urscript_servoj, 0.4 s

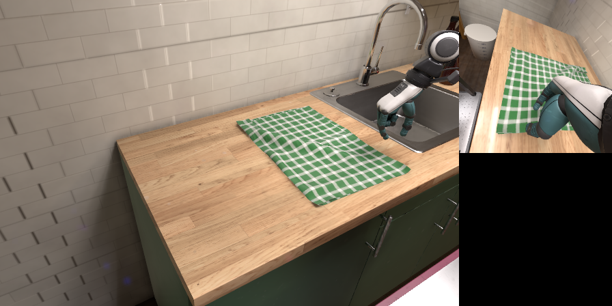R joints 83 46 100 129 -36 50 -22, 641 -104 101, -18 -17 -97, 49 84 -24, 17, tips 15 25 124, 16 69 125, 6 44 74, -10 40 66. Camera 214 649 555, 72 -40 -57, -49 -87 0
servoj([1.4483, 0.8063, 1.7509, 2.2461, -0.6283, 0.8700, -0.3871])
rq_move(210)
set_thumb([0.015, 0.025, 0.124])
set_index([0.016, 0.069, 0.125])
set_middle([0.006, 0.044, 0.074])
set_ring([-0.010, 0.040, 0.066])

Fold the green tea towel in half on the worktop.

servoj([1.2710, 0.7466, 1.6783, 2.0937, -0.6414, 0.8173, -0.3028])
rq_move(209)
set_thumb([0.015, 0.024, 0.124])
set_index([0.015, 0.069, 0.125])
